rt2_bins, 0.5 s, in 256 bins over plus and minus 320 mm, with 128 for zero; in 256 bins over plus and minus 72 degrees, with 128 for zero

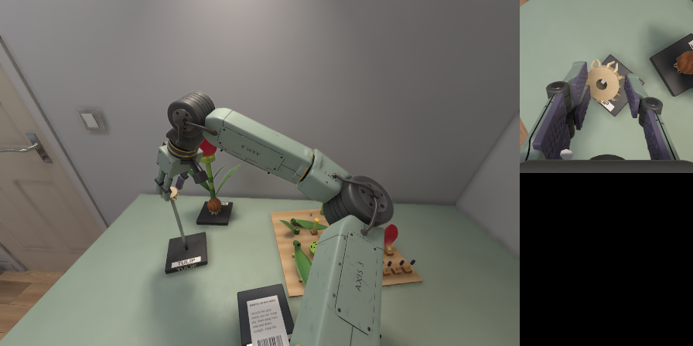R 603 357 282, 10 49 -87, 94 -34 -9, 38. Base. Head 14 31. Camera 242 20 591, 83 21 -52, 24 -97 0

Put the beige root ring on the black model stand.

0 129 128 134 132 127 127 177 128 128 128 128 128
